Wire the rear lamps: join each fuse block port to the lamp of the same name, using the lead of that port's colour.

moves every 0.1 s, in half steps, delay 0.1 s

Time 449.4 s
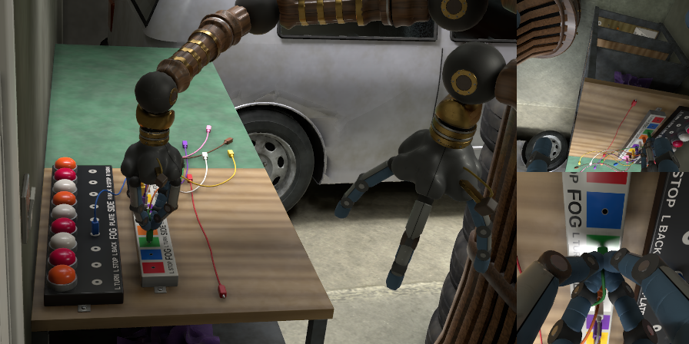C525 R462702615500600500414500550000t500490679i511501681m500509680r491501680e510608705 L571643511491598519465515407195t500610679i610500679m500390679r390500679e670571451

Ri488499494
hold
hold
R503510503
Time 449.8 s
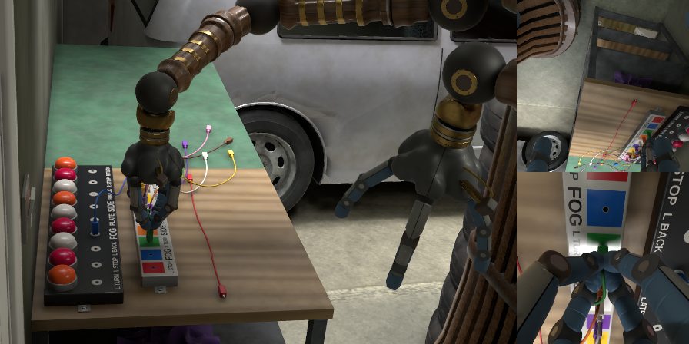C525 R462702616500600500414500550000t500490679i510501681m500509680r491501680e510608706 L571643511491598519465515407195t500610679i610500679m500390679r390500679e670571451

R503516503
R501518504e501506494
R500516502e497502488
R503518503
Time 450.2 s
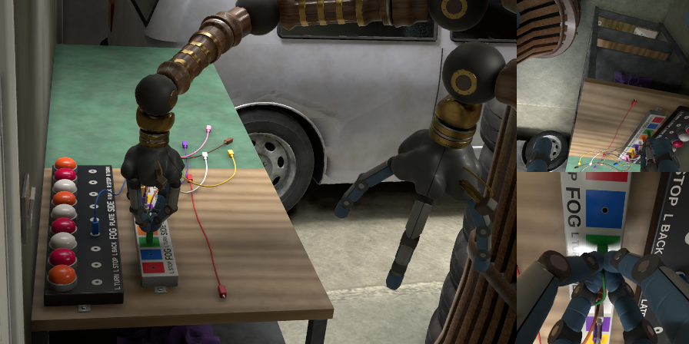C525 R461704616500600500414500550000t500490679i510501681m500509680r491501680e510608705 L571643512491598519465515407195t500610679i610500679m500390679r390500679e670571451

R503520503
hold
hold
R503512503t500504498i492499495m500492495r507499496
R503504503500500500500t500493500i504499498m500505498r494499499
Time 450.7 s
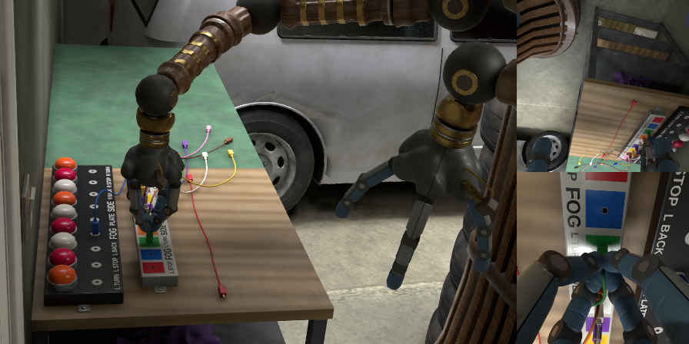C525 R461704616499600500414500550000t500490679i510501680m500509680r491501680e510608705 L571643512491598519465515407195t500610679i610500679m500390679r390500679e670571451

R503500503t500481500i522499501m500520500r480499500
R503498503t500481501i523499500m500522499r477499500
R503492503t500483500i519500500m500520500r479500500
R503490503r489500501
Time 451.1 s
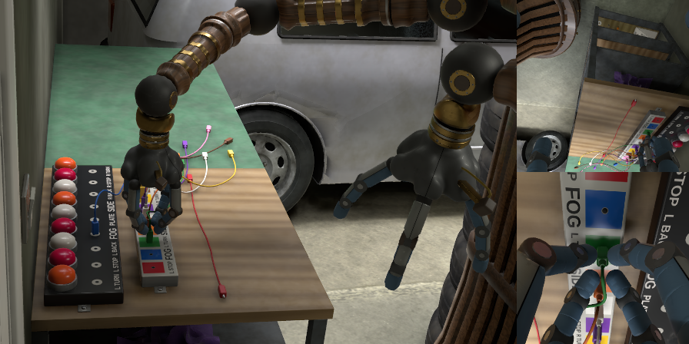C525 R461704616500600500414500550034t500472679i528500680m500526679r474500679e510608706 L570643511491598519465515407195t500610679i610500679m500390679r390500679e670571451

R502492501r495500500
Rt500499500i501500500
R500498502
hold
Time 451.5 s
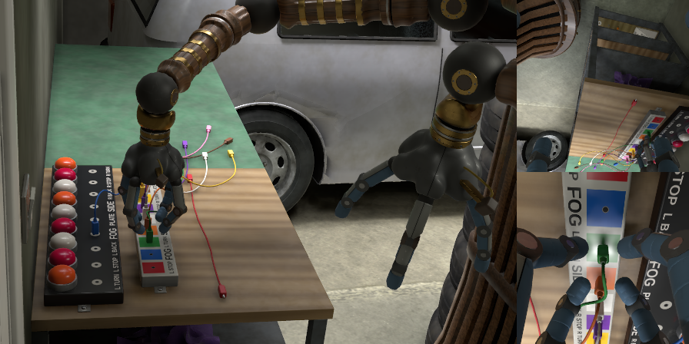C525 R462703616499600500414499550048t500466679i534500679m500534679r466500679e510607706 L571643511491598519465515407195t500610679i610500679m500390679r390500679e670571451

hold
hold
R503492503498492499500
R501484506496480499500
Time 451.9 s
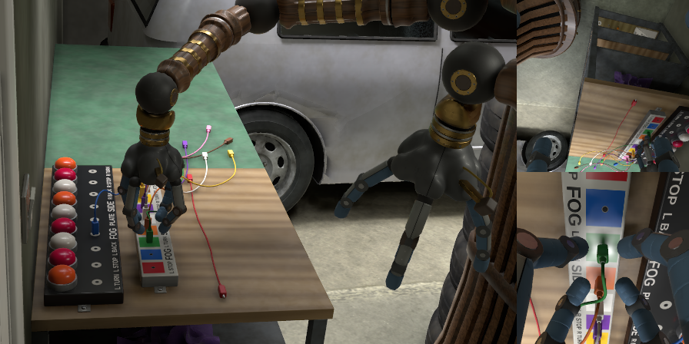C525 R462702616500600499412500548048t500466679i534500679m500534679r466500679e510607706 L571643511491598519465515407195t500610679i610500679m500390679r390500679e670571451

R498472511495472497500
R498462519495466497500e502482518
R495458532493464498500e505480528
R492460543493464496500e508484533
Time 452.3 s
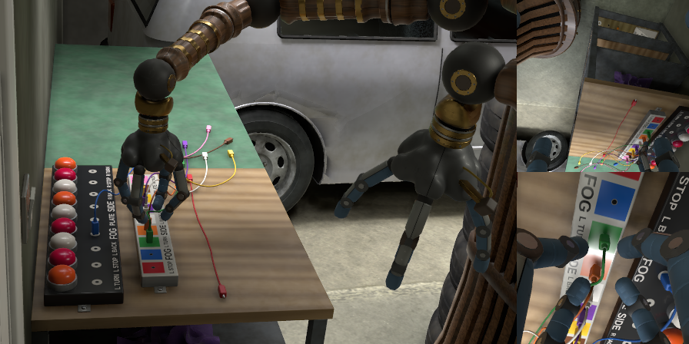C525 R461695620502600496403503526048t500466679i534500679m500534679r466500679e511603712 L571643511491598519465515407195t500610679i610500679m500390679r390500679e670571451

R489466550495464495500e510486533
R488472552495464495500e509488529
R489478556494464493500e508492525
R487482559496464493500
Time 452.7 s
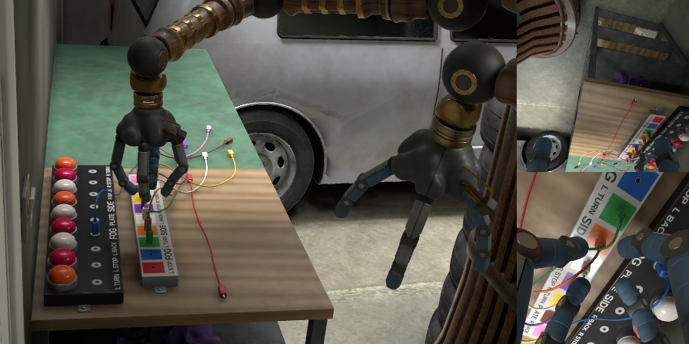C525 R458689631508599492400507498048t500466679i534500679m500534679r466500679e514600720 L571643512491598519465515407195t500610679i610500679m500390679r390500679e670571451

R485484559497464495500
R487486559497464495500
R488488561497464495500
R488492561497464495500e505496511
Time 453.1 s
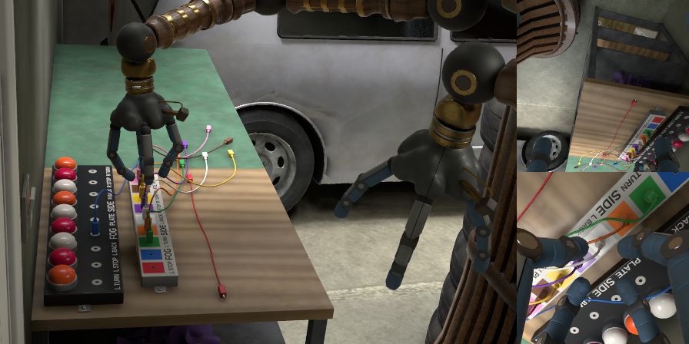C525 R456686643514599492405511470048t500466679i534500679m500534679r466500679e516600725 L571643512491598519465515407195t500610679i610500679m500390679r390500679e670571451

R486494561499464494500e501494504
R487496559498464492500e497496497
R487498559498464492500
R488498561501464494500
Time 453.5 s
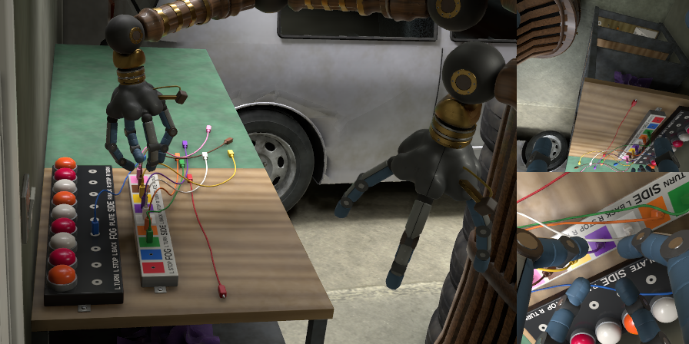C525 R452685656521598495418515445048t500466679i534500679m500534679r466500679e517599727 L571643512491598519465515407195t500610679i610500679m500390679r390500679e670571451

R488498561501464494500
R487500559501464494500
R487502559501464494500e493494487
R487504559502464493500e492492483
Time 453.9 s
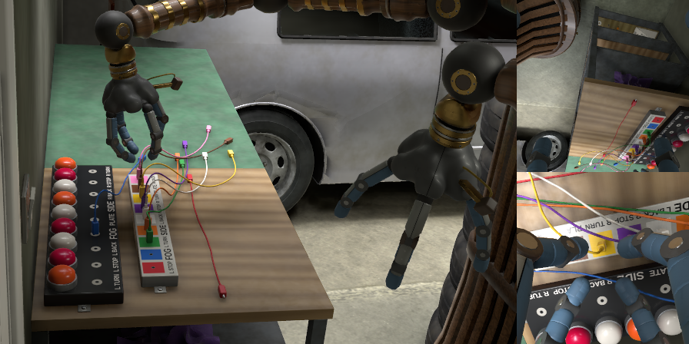C525 R450685669527596501437518425048t500466679i534500679m500534679r466500679e517599726 L571643512491598519465515407195t500610679i610500679m500390679r390500679e670571451

R487504557502464493500e491496481
R489506556502464493500e491500481
R487508559503464495500e495500487
R489508558503464495500e490500484
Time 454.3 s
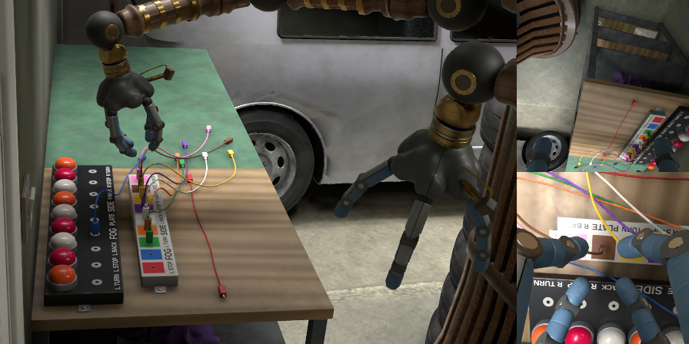C525 R447687682530595510461522411048t500466679i534500679m500534679r466500679e516598724 L571643512491598519465515407195t500610679i610500679m500390679r390500679e670571451

R489510556505464495500e491498481
R489512556505464495500
R489512556505464495500
R489516556505464495500
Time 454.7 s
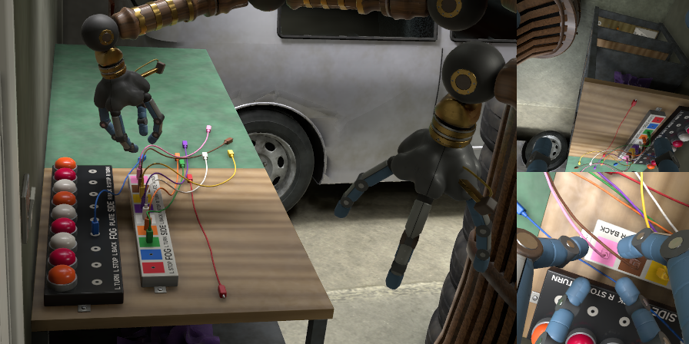C525 R444689695530593521488525404048t500466679i534500679m500534679r466500679e515598723 L571643512491598519465515407195t500610679i610500679m500390679r390500679e670571451

R490518554505464497500
R492520553505464497500
R492524553505464497500
R489528550505464497500e501504496
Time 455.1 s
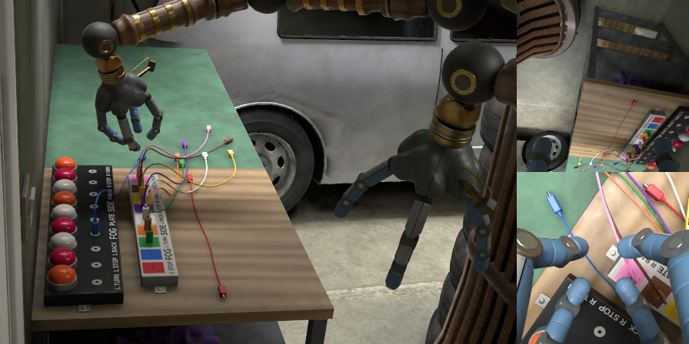C525 R441694707526591532515528405048t500466679i534500679m500534679r466500679e515599723 L571643512491598519465515407195t500610679i610500679m500390679r390500679e670571451

R492534545508464498500
R493534539508464498500
R498536527508464498500
R500532516506466499500
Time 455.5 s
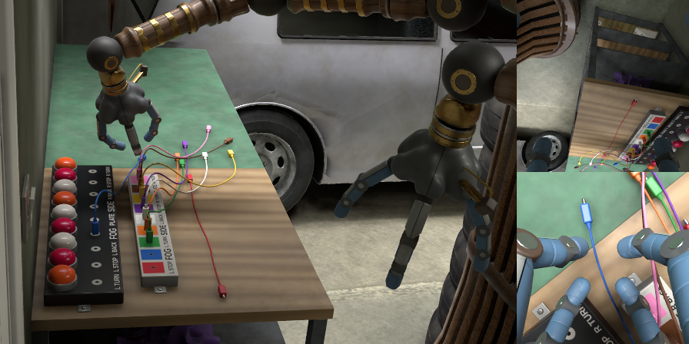C525 R439702716519589542541532415048t500466679i534500679m500534679r466500679e516601724 L571643512491598519465515407195t500610679i610500679m500390679r390500679e670571451

R502522508504472501500
R503512503504482501500
R502506500502492500500
R502502500500498500500
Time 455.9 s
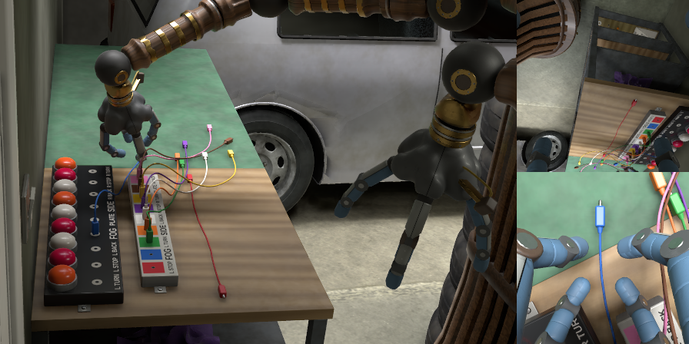C525 R439706716513587547553534423048t500466679i534500679m500534679r466500679e516602725 L571643512491598519465515407195t500610679i610500679m500390679r390500679e670571451

hold
hold
Rm500499500
R506502517508500498500
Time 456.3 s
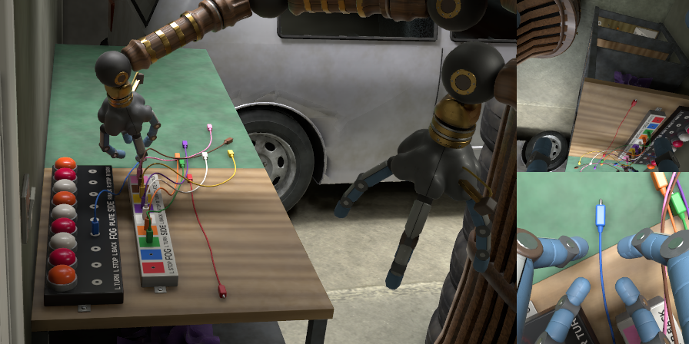C525 R439706716512587547553534422048t500466679i534500679m500534679r466500679e517602725 L571643512491598519465515407195t500610679i610500679m500390679r390500679e670571451

R511512545523500494500e491508469
R515522564534502494500
R514524569535502494500
R514526558527500493500m500501500
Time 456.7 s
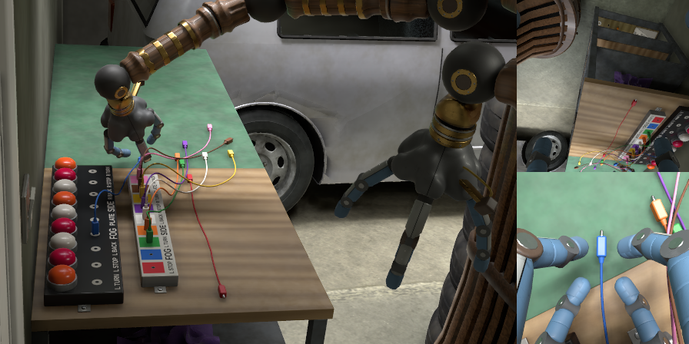C525 R441709729517575564554547430047t500466679i534500679m500533679r466500679e515606719 L571643512491598519465515407195t500610679i610500679m500390679r390500679e670571451

R509524539514500497500
R508516523
hold
hold
